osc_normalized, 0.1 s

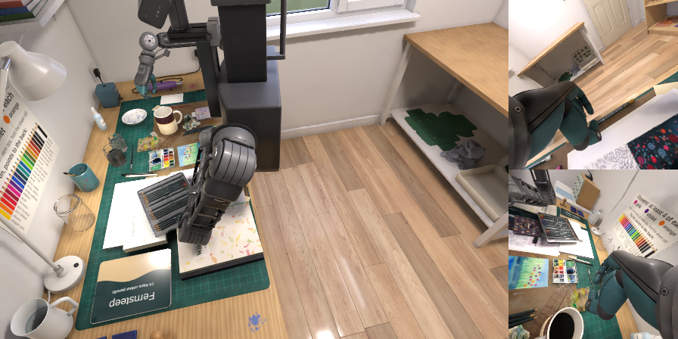R 451 -333 989, 0 1 -100, 35 94 1, 5, tips 17 33 106, 18 62 107, 7 43 74, -10 40 66. L 53 -74 774, -1 1 -100, 98 20 0, 5, tips 17 -32 107, 18 -62 108, 6 -43 74, -10 -40 66. Base. Camera -42 733 1678, 4 -67 -75, -100 -1 -5

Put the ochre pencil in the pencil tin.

[0.000, 0.000, 0.000, 0.000, 0.000, 0.000, 0.90, 0.000, 0.000, 0.000, 0.000, 0.000, 0.000, 0.000, 0.000, 0.000, 0.000, 0.000, 0.000, -0.002, -0.009, -0.013, 0.002, -0.001, 0.013, 0.89, 0.000, 0.000, 0.000, 0.000, 0.000, 0.000, 0.000, 0.000, 0.000, 0.000, 0.000, 0.000, 0.000, 0.000, 0.000]
